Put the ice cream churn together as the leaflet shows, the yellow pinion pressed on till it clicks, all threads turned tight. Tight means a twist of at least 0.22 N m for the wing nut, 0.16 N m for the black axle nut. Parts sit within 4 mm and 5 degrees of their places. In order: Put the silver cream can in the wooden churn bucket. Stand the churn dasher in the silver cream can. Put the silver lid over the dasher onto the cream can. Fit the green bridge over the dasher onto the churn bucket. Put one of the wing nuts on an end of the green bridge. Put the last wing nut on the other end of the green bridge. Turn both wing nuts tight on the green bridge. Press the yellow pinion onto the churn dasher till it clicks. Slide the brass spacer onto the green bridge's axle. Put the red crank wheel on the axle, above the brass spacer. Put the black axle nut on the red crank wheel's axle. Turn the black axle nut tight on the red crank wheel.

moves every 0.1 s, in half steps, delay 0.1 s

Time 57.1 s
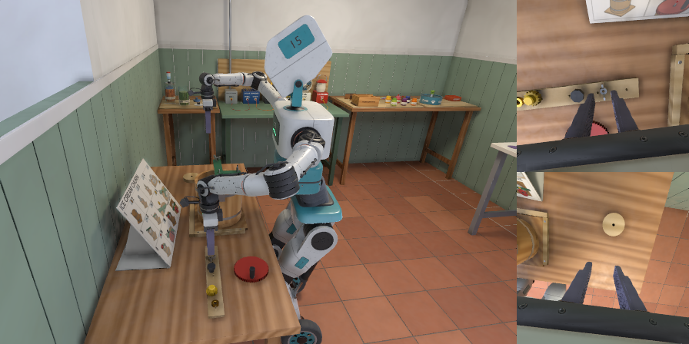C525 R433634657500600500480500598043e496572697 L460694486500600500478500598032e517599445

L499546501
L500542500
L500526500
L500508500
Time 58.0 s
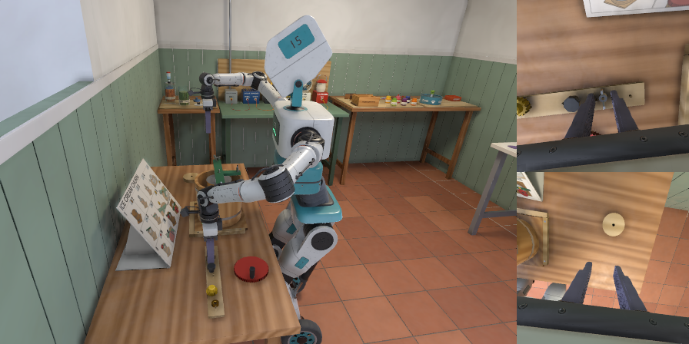C525 R433634657500600500480500598043e496572697 L460703486500600500478500598032e514602447

hold
hold
hold
R500500497 L500498500
R506500486500502500500 L500486500
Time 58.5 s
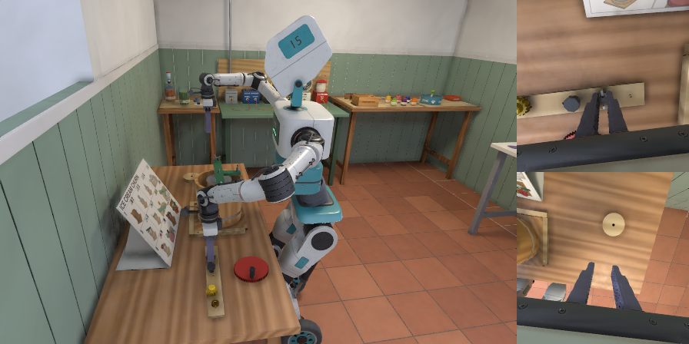C525 R433634657500600500480500598034e496572697 L460703486500600500478500598014e514602447

R511502469500506500500 L500468500
R518504442500516500500e497496494 L500440503e514476494
R528506418500524500500e483482475 L500416511e516470496
R532506405501530499500e477470463 L502404521e511470497
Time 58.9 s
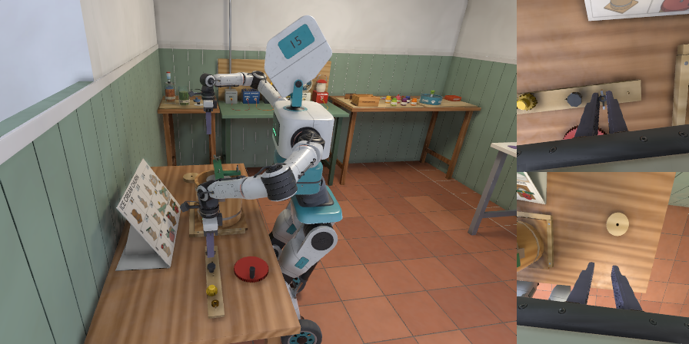C525 R436635647500600499489500599034e494570694 L460693487499600500478500598014e517598446

R532506399500532500500e473468456 L504402530e504470501
R532508397500534500500e471468452 L504402541e494468506
R533506398499534499500e471468446 L503406551e484468510
R533506398497534500500 L505412558e476464516
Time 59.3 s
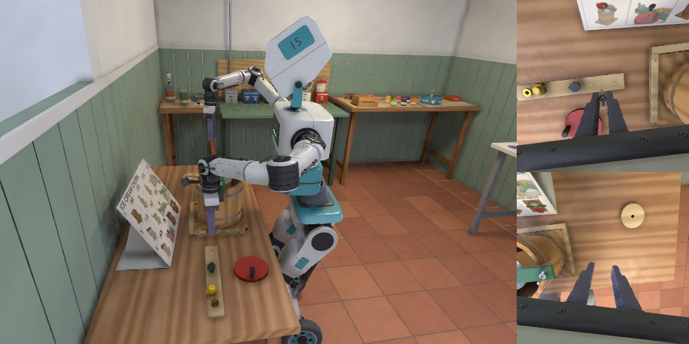C525 R442636628500600501510499599034e489564686 L461674493499600500478500598014e518593446

R532506399499532501500 L506416562e472462520
R532506402500532500500 L507420569e466460526
R528506409499530499500 L506424574e462460530
R521504433497518500500 L505428578e459458536
